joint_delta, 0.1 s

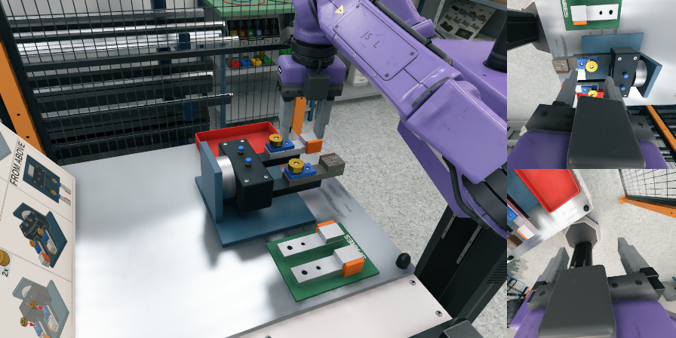R joints 152 50 64 111 -3 -124 99, 378 -192 235, 0 0 -100, 0 -100 0, 94. L joints 117 38 92 100 -17 -132 -150, 447 120 189, 0 0 -100, 99 11 0, 50. Torso joints 671. Base. Camera 565 640 502, -6 -79 -61, -100 4 5

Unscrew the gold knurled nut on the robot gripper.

L494502501505493505499488 B500500500
